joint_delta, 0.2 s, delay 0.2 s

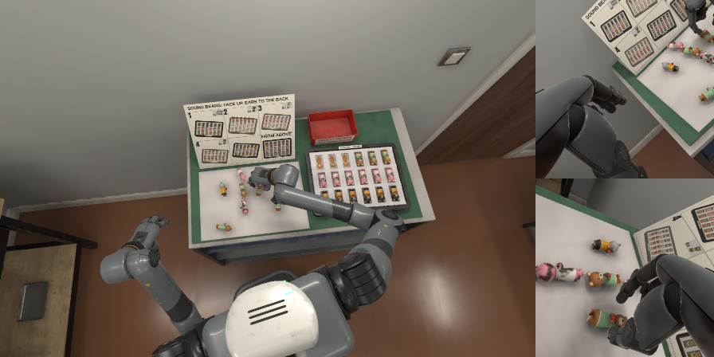R joints 15 49 -42 114 39 -51 12, 517 -139 949, 0 1 -100, 77 64 1, 16, tips 17 23 123, 26 69 125, 6 43 75, -13 40 67. L joints -2 1 6 144 22 -109 -19, 419 249 1111, 0 -1 -100, -89 45 0, 96, tips 17 13 122, 29 -106 123, 6 -107 125, -18 -107 121. Torso joints 812. Base. Camera 129 -19 2093, 33 -13 -93, -39 -92 -1

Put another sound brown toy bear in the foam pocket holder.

R491468476458465531496494t500505500i500496500m500500500r500500499 B500500500
